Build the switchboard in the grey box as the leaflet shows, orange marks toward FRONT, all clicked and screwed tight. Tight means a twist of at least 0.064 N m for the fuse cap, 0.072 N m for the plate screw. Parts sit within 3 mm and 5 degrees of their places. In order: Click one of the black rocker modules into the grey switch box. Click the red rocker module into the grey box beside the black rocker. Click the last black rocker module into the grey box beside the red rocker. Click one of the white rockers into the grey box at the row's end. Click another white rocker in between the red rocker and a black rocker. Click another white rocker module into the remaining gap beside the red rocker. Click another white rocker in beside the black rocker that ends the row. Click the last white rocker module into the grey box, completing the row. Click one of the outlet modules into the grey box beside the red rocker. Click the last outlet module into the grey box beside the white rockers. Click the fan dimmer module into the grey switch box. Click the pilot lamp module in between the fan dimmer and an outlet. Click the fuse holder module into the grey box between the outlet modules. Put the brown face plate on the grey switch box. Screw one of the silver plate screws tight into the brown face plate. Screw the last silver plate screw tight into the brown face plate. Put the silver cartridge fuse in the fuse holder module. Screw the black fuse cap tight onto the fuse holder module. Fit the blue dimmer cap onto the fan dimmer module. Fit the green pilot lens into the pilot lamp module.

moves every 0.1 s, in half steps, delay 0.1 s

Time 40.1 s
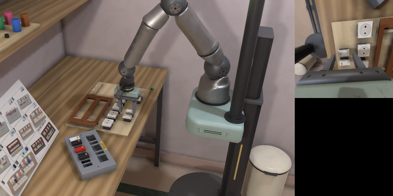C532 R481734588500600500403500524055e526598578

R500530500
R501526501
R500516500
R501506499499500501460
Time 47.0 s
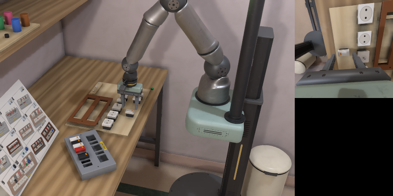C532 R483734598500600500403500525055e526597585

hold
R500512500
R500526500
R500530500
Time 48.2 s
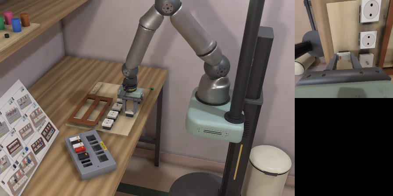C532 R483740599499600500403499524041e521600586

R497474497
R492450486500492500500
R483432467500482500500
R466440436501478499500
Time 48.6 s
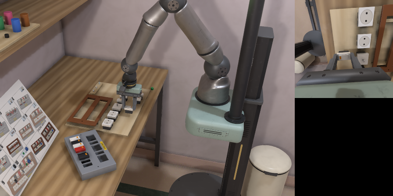C532 R482732596499600500402499520041e526597584

R446460409501476499500
R436480393500474500500
R436492390500474500500
R436500387500472500500
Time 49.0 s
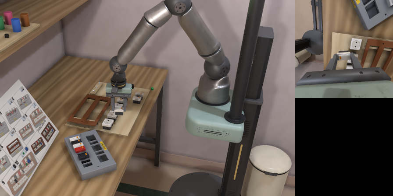C532 R472724579500600500400500504041e530596575

R436502387499472501500
R436500390499472501500
R435500388500472500500
R435502388500474500500
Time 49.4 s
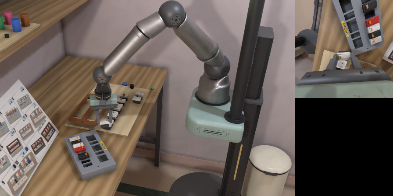C532 R458724554500600500402500482041e524605564

R436504390499476501500
R439512393499478501500
R443522403499480501500
R462532432499482501500
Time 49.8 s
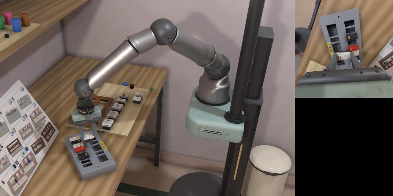C532 R442726527500600501407500462041e516618554

R479536465499486501500
R491524487500492500500
hold
hold
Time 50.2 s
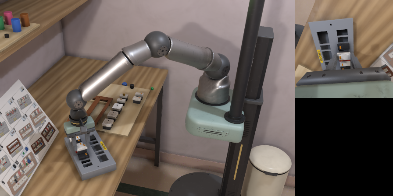C532 R438732520500600501411500454041e511629550

hold
R499506501
R497510500
R497512500
R500510500
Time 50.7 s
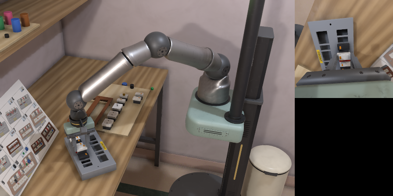C532 R437733520500600501411500454041e510630550

R500514500
R500520500
R500528500
R500538500
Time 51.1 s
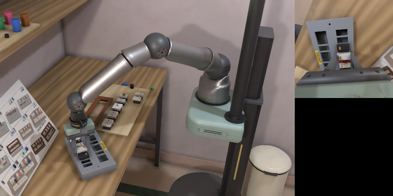C532 R437734520500600500411500454041e510631550

R501548501
R501558501
R501558501
hold
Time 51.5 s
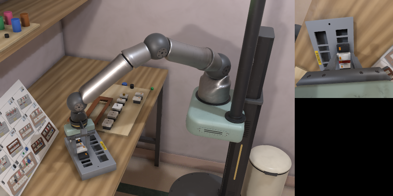C532 R437735520499600500411499454042e509632549

hold
R500508500500500500500
R500500500500500500510
R500498500500500500509
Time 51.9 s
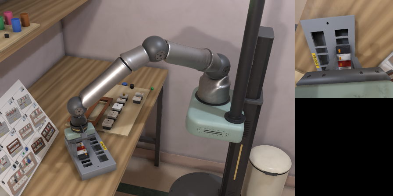C532 R437740520500600500411500454041e509634549

hold
hold
R500496500
R500482500
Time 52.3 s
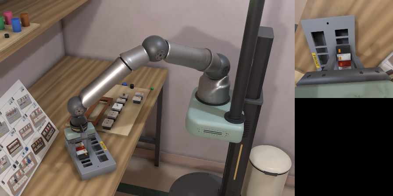C532 R437739520500600500411500454050e509633549

R503468506500502500500
R513462529500508500500
R529466558500514500500
R542476587500516500500
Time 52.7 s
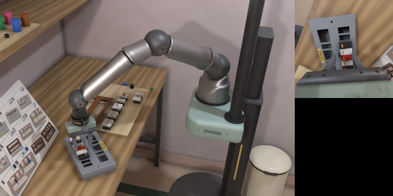C532 R439733524500600500409500458050e511628551

R551488605500516500505
R552496612500516500500
R554498611501518499500
R555500610500522497500
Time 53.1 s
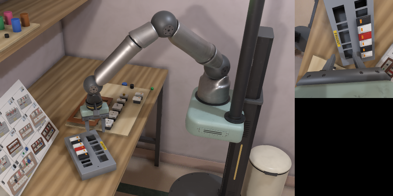C532 R449730544499600500405499468055e517613560

R555500610499522499500
R552500612500522500500
R554500611501524499500
R554500611501524499500
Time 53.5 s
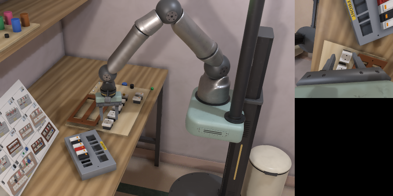C532 R463730572499600499401499487055e522604571

R555500613501524499500
R555500613501522499500
R552500610500520500500
R554500611500520500500
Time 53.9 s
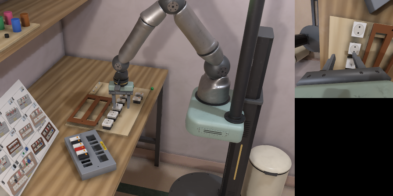C532 R475730596500600500400500504055e525598583

R554502611500518500500
R552506607500516500500
R547510598501514499500
R535514574501514499500
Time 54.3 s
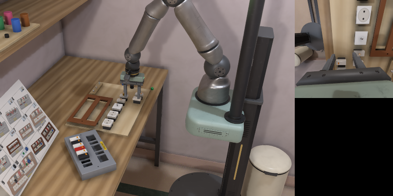C532 R485731618499600499401499516055e528595596

R522518545501512499500
R511514520
R503506506
hold
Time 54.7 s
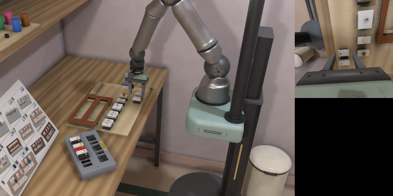C532 R491734629500600500403500524055e526596603

hold
R500514500
R501526499
R501530499499502501500
R503526500
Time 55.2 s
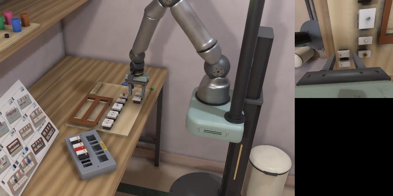C532 R491736629500600500403500524055e524598603

R501516501
R500506500500500500460
R500500500500500500460
R500500500500500500460
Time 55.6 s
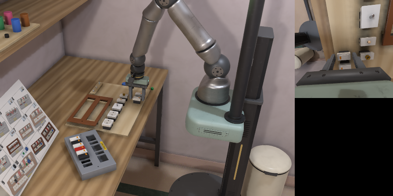C532 R491741629500600500403500525050e522600606

R500500500500500500490
R500498500500500500490
R500488500500500500490
R500474497500498500500
R495452486500494500500
